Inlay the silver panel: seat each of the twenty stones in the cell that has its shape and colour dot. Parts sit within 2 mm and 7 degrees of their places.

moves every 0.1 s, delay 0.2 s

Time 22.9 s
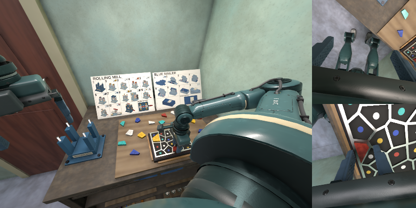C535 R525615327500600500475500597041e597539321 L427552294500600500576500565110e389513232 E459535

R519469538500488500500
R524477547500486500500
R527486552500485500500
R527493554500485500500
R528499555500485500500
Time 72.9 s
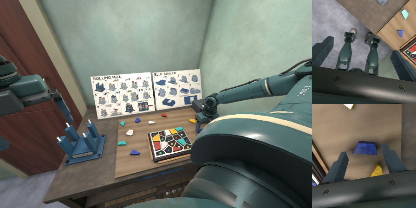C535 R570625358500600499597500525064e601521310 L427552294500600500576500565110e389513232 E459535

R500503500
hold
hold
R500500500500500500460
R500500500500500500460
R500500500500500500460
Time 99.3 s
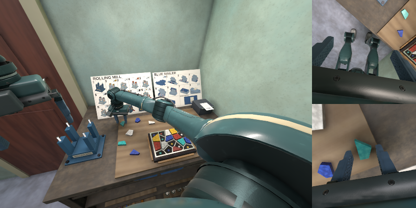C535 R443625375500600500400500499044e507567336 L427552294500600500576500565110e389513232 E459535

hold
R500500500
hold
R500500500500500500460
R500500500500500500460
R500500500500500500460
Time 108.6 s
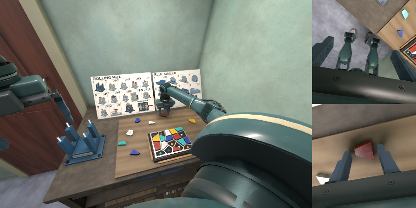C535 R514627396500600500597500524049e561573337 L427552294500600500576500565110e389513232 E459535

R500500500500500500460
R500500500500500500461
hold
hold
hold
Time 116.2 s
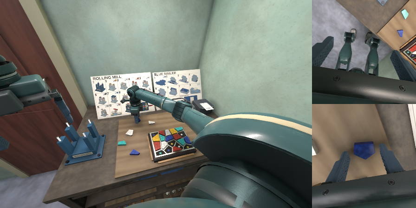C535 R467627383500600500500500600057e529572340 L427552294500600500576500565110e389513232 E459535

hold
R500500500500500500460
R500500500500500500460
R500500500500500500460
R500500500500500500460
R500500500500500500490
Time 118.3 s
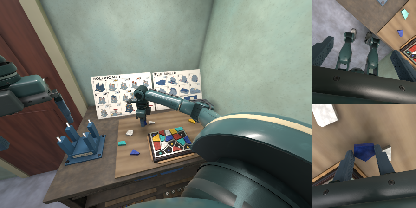C535 R486616359500600501522499597040e558573338 L427552294500600500576500565110e389513232 E459535

R540493451499516499500
R540496451499516500500
R539498452499515500500
R534503457499513500500
R527507466499511500500
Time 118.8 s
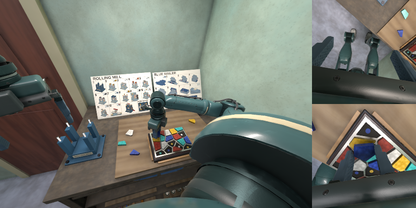C535 R505613336500600501546499589040e582563330 L427552294500600500576500565110e389513232 E459535

R517510479499507500500
R508509490499503500500
R503506497
hold
R500501500
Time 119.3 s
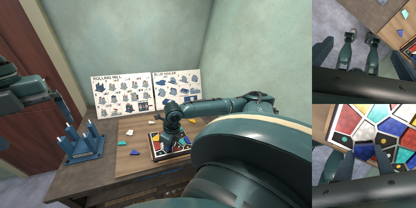C535 R515616324500600500557500582040e590554326 L427552294500600500576500565110e389513232 E459535

hold
R500501500
R500505500
R500510500
R500516500
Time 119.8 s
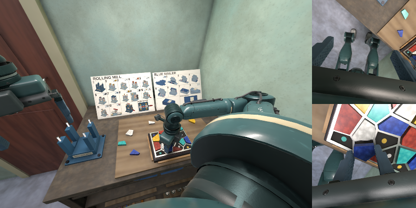C535 R515618324500600500557500582040e590555326 L427552294500600500576500565110e389513232 E459535

R500517500
R501507500
R501502500
R501501500
hold
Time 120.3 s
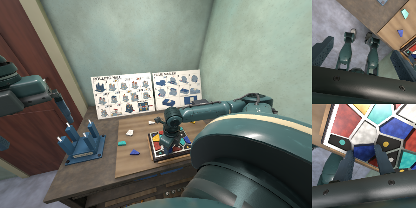C535 R515621324500600500557500582039e590556326 L427552294500600500576500565110e389513232 E459535

hold
R501500500500500500510
R501500499500500500509
R500500500
hold
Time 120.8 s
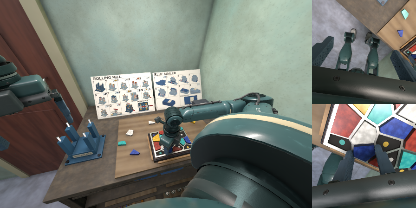C535 R515621324500600500557500582048e590556326 L427552294500600500576500565110e389513232 E459535

hold
R500500500
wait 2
R500496500
R500493500
R500493500
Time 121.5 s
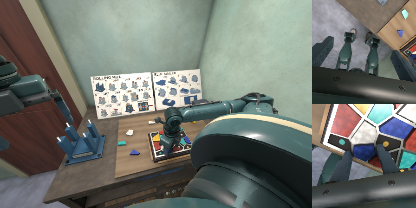C535 R515620324500600500557500582048e590556326 L427552294500600500576500565110e389513232 E459535

R500495500
hold
hold
hold
R500500500500500500470
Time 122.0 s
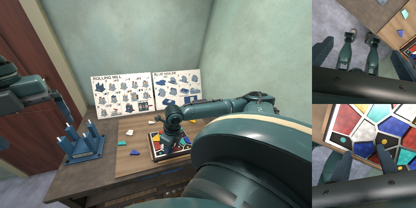C535 R515618324500600500557500582048e590555326 L427552294500600500576500565110e389513232 E459535

R500501500
hold
hold
hold
hold
R500501500
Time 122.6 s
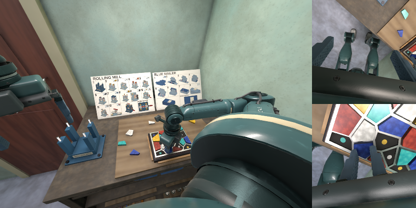C535 R515618324500600500557500582018e590555326 L427552294500600500576500565110e389513232 E459535

R500502500
R500506500
R500512500
R500510500
R501504500
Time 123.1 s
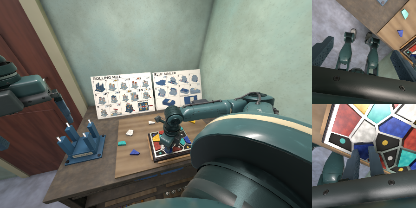C535 R515620324500600501557500582018e590556327 L427552294500600500576500565110e389513232 E459535

R501501500
hold
hold
R495492501500499500522
R488484502500498499500
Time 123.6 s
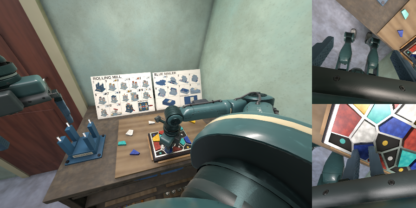C535 R515619324500600500557500582018e590555326 L427552294500600500576500565110e389513232 E459535

R471482506500493500500
R456487510500488500500e453542518
R444494513499483500500
R439500514500481500500e434529520
R438505514500481500500e435516517
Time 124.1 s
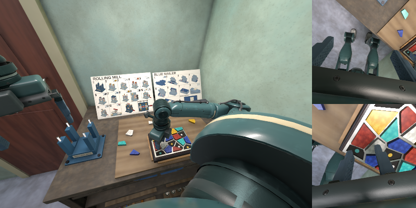C535 R495613329500600499540501592040e572571333 L427552294500600500576500565110e389513232 E459535

R438508515501481500500e438510512
R438512515501480501500
R440516513500480501500
R449517512500483501500
R460518510501487501500
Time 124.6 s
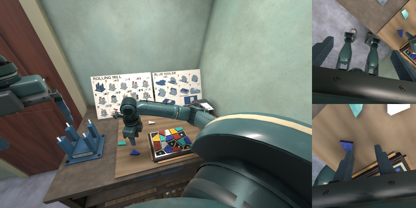C535 R466618335501600499509500600040e539577339 L427552294500600500576500565110e389513232 E459535

R475516507501492501500
R488512503500496501500
R496507502
hold
R500501500501500500500
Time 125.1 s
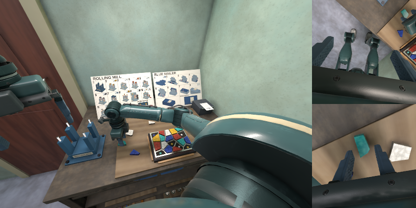C535 R454624338500600500495500600040e528579337 L427552294500600500576500565110e389513232 E459535

hold
hold
R500504500
R499508499
R499507499499499500500
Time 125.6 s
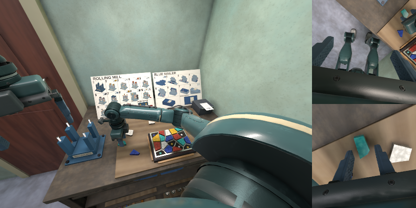C535 R454625338500600501495499600040e528579337 L427552294500600500576500565110e389513232 E459535

hold
R500500500500500500500
hold
hold
R500500500500500500460
hold
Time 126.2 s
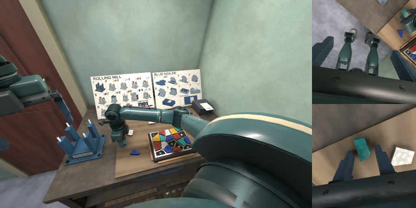C535 R454627338500600500494500600040e528580337 L427552294500600500576500565110e389513232 E459535

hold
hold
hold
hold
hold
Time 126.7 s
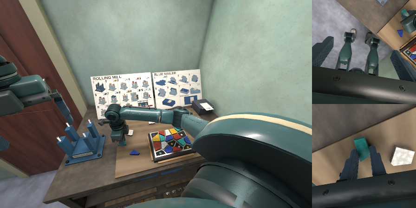C535 R454627338500600500494500600022e528580337 L427552294500600500576500565110e389513232 E459535

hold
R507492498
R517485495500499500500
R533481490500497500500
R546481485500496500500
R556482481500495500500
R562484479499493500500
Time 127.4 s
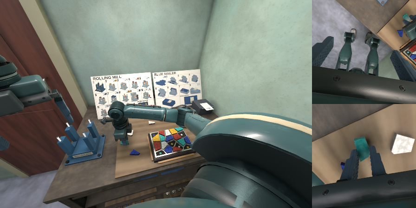C535 R463621335500600501492499600022e540578338 L427552294500600500576500565110e389513232 E459535

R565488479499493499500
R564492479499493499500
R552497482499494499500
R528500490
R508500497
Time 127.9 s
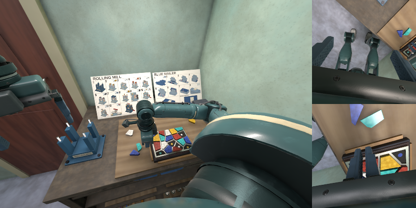C535 R495614324500600501480499598000e571568335 L427552294500600500576500565110e389513232 E459535

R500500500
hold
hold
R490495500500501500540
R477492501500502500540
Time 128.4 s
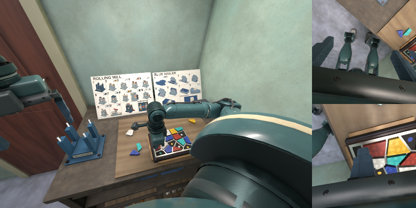C535 R499614323500600500479500598000e572567335 L427552294500600500576500565110e389513232 E459535

R458500503500507500540
R446513504500512500534e444521508
R446522504500514500500e447515506
R455525504501513500500e458512501
R472523503501509500500
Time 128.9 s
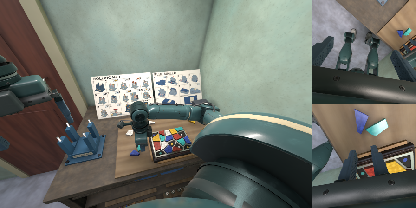C535 R476618325501600500495500600041e551575339 L427552294500600500576500565110e389513232 E459535

R486517501
R496510501500501501500
hold
hold
hold
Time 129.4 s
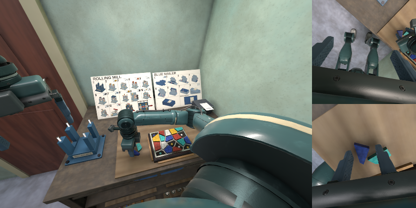C535 R470625325500600500501500600043e544579337 L427552294500600500576500565110e389513232 E459535

R499502498
R498505497
R499506498
R500504500
hold
R500501500
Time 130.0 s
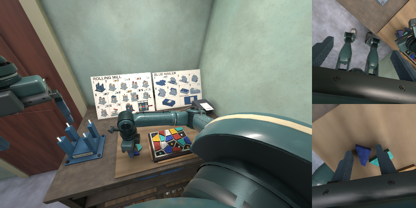C535 R470626324500600500501500600043e543580337 L427552294500600500576500565110e389513232 E459535

hold
hold
R500500500500500500460
R500500500500500500460
R500500500500500500461
hold
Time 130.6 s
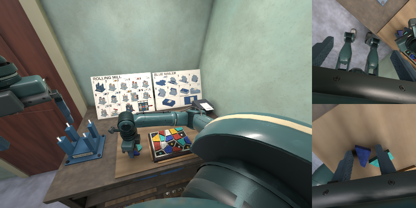C535 R470627324500600500501500600030e543580337 L427552294500600500576500565110e389513232 E459535

hold
hold
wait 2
R501489500500498500500
R502476501500496500500
R506461506500490500500
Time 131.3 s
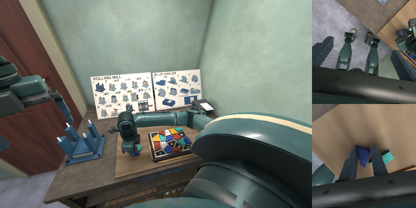C535 R470626324500600500501500600025e543580337 L427552294500600500576500565110e389513232 E459535

R512453512500482500500e509467515
R524453523500476500500e523461514
R535462532500472500500e538465507
R542485538500471500500
R543507540500472500500
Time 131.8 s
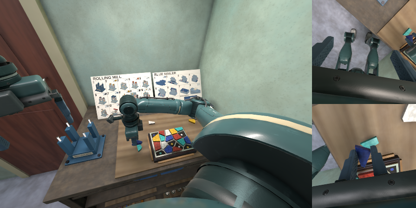C535 R477605331500600500472500596025e553565343 L427552294500600500576500565110e389513232 E459535

R534525532500475499500
R521532520500479499500
R510529509501487500500
R504519503501494500500
R501508501500498500500
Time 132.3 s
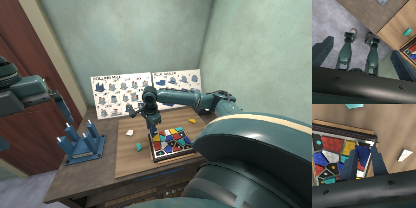C535 R494613346501600499434501575025e569562338 L427552294500600500576500565110e389513232 E459535

R500503500500499500500
hold
hold
R500504500
R500508500
